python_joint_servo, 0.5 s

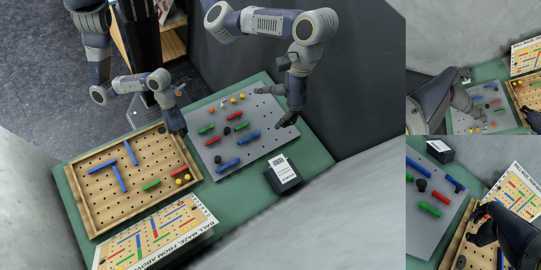R joints 31 25 -65 114 1 -93 40, 455 -88 132, 1 3 -100, 100 -3 1, 29, tips 15 25 125, 24 69 126, 7 69 125, -10 40 66, -21 39 59. L joints -16 107 45 26 -44 -105 14, 648 96 464, -30 -29 -91, -93 -13 34, 96, tips 15 12 123, 21 -106 124, 4 -106 125, -13 -107 122, -28 -104 102. Torso joints 620. Base. Camera 808 -269 1035, -29 26 -92, 50 86 8
right.servo_j([0.546, 0.440, -1.127, 1.982, 0.018, -1.631, 0.703])
right.gripper.move(0.029)
right.move_thumb(0.015, 0.025, 0.125)
right.move_index(0.024, 0.069, 0.126)
right.move_middle(0.007, 0.069, 0.125)
right.move_ring(-0.010, 0.040, 0.066)
right.move_little(-0.021, 0.039, 0.059)
left.servo_j([-0.279, 1.865, 0.792, 0.452, -0.760, -1.834, 0.238])
left.gripper.move(0.096)
left.move_thumb(0.015, 0.012, 0.123)
left.move_index(0.021, -0.106, 0.124)
left.move_middle(0.004, -0.106, 0.125)
left.move_ring(-0.013, -0.107, 0.122)
left.move_little(-0.028, -0.104, 0.102)
torso.move(0.620)
base.move(0.000, 0.000, 0.000)

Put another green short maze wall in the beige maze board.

right.servo_j([0.093, 0.635, -1.083, 1.642, 0.012, -1.593, 1.032])
right.move_middle(0.007, 0.068, 0.125)
right.move_ring(-0.010, 0.040, 0.065)
right.move_little(-0.022, 0.039, 0.059)
left.servo_j([-0.280, 1.865, 0.792, 0.454, -0.761, -1.836, 0.237])
